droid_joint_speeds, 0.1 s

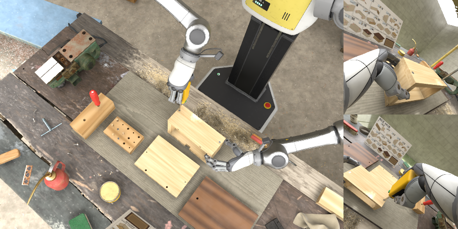R joints 94 55 -100 133 44 -70 106, 574 -79 1097, 2 1 -100, 99 10 2, 35, tips 14 24 133, 27 75 135, 7 76 135, -11 46 60. L joints 24 49 -58 91 0 12 125, 604 123 911, -4 -94 -33, -100 4 0, 83, tips 10 1 134, 26 -98 136, 7 -99 135, -11 -99 131. Torso joints 814. Base. Camera 999 182 2055, -33 -23 -92, -61 79 2

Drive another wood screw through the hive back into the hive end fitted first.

[-0.02, -0.01, 0.00, -0.01, -0.02, 0.00, 0.00, 0.81, 0.000, 0.000, 0.000, 0.000, 0.000, 0.000, 0.000, 0.000, 0.000, 0.000, 0.000, 0.000, 0.00, 0.00, 0.00, 0.00, 0.00, 0.00, 0.00, 0.34, 0.000, 0.000, 0.000, 0.000, 0.000, 0.000, 0.000, 0.000, 0.000, 0.000, 0.000, 0.000, 0.000, 0.000, 0.000, 0.00]
